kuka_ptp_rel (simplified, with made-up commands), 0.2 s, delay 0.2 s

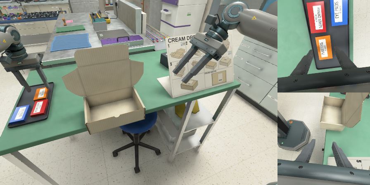R joints 105 72 -90 103 -50 82 -58, 525 -334 180, -1 61 -79, 100 2 0, 59. L joints 95 22 -95 41 -85 92 -159, 811 295 55, 0 0 -100, -4 100 0, 73. Torso joints 604. Base. Camera 136 -28 488, 72 -23 -65, -31 -95 0

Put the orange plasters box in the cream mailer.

L: PTP_REL {A1 0.01, A2 0.11, A3 0.02, A4 0.12, A5 -0.02, A6 0.01, A7 0.02}
